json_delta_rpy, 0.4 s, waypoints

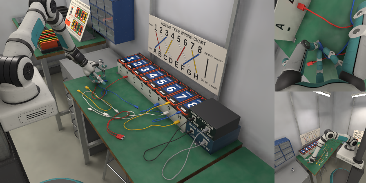R 552 359 21, 58 -28 -76, -68 34 -64, 12, tips 0 -15 145, 112 -36 130, 10 12 146, -9 7 143, -110 -36 132. Base. Camera 38 -933 861, 42 71 -57, 85 -52 -1

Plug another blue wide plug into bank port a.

{"arm": {"position": {"x": -2.8, "y": 0.2, "z": -7.0}, "rotation": {"roll": -0.1, "pitch": 0.1, "yaw": 0.0}, "grip": 0.05, "thumb": {"thumb_x": 0.0, "thumb_y": 3.8, "thumb_z": -1.7}, "index": {"index_x": -10.1, "index_y": 3.3, "index_z": 8.3}, "middle": {"middle_x": -3.4, "middle_y": -2.5, "middle_z": -1.6}, "ring": {"ring_x": 0.8, "ring_y": 3.9, "ring_z": 1.5}, "little": {"little_x": 5.1, "little_y": 2.2, "little_z": 4.8}}, "base": {"forward": 0.1, "left": 0.0, "turn_left": 0.0}}
